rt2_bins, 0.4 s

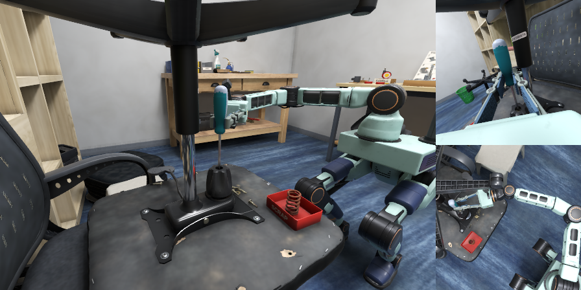R 703 -41 774, 66 75 0, 75 -66 2, 21. Base. Camera 943 390 886, -45 -83 -33, -88 47 0

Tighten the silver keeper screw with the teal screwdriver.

0 125 132 128 128 128 51 255 128 128 128
